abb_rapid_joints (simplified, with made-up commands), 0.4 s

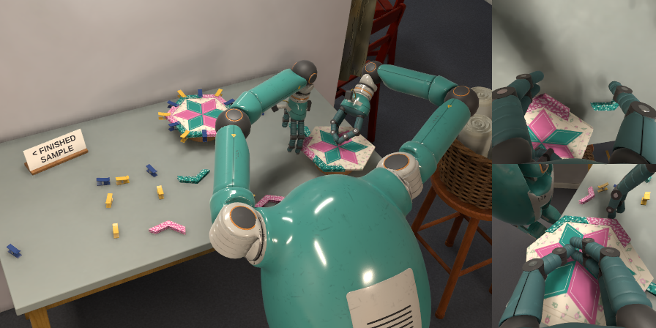R joints 108 98 -83 97 156 -89 -4, 410 -269 899, -42 71 -57, 90 42 -13, 0, tips 0 -7 144, 12 2 146, -12 2 145. L joints 133 10 -75 55 -85 98 58, 507 -156 872, 3 8 -100, 96 -27 1, 103, tips 0 63 145, 12 -53 147, -12 -61 147. Torso joints 325. Base. Camera -827 734 2182, 65 -36 -67, -45 -89 5
T_ROB_R: MoveAbsJ [107.7,97.7,-83.0,97.1,155.7,-89.2,-3.6], v10, fine, tool0;
T_ROB_R: g_MoveTo 0.0;
T_ROB_R: Set_thumb [0.0,-7.0,144.4];
T_ROB_R: Set_index [11.5,1.9,146.0];
T_ROB_R: Set_middle [-11.5,2.2,145.3];
T_ROB_L: MoveAbsJ [133.5,10.0,-74.9,54.9,-85.4,98.3,58.0], v10, fine, tool0;
T_ROB_L: g_MoveTo 103.2;
T_ROB_L: Set_thumb [0.0,63.2,145.4];
T_ROB_L: Set_index [11.5,-52.8,146.7];
T_ROB_L: Set_middle [-11.5,-61.4,147.0];
Set_torso [324.9];
Set_base [0.0,0.0,0.0];

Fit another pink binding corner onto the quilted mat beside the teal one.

T_ROB_R: MoveAbsJ [108.2,97.7,-82.6,97.0,155.9,-89.8,-2.9], v20, fine, tool0;
T_ROB_R: g_MoveTo 5.5;
T_ROB_R: Set_thumb [0.0,-19.0,147.4];
T_ROB_R: Set_index [11.5,14.9,149.0];
T_ROB_R: Set_middle [-11.5,16.3,149.4];
T_ROB_L: MoveAbsJ [133.5,10.6,-74.8,55.2,-85.3,98.5,57.7], v20, fine, tool0;
T_ROB_L: g_MoveTo 91.9;
T_ROB_L: Set_thumb [0.0,55.2,145.4];
T_ROB_L: Set_index [11.5,-47.8,146.7];
T_ROB_L: Set_middle [-11.5,-57.4,147.0];
Set_base [0.0,-0.1,0.0];
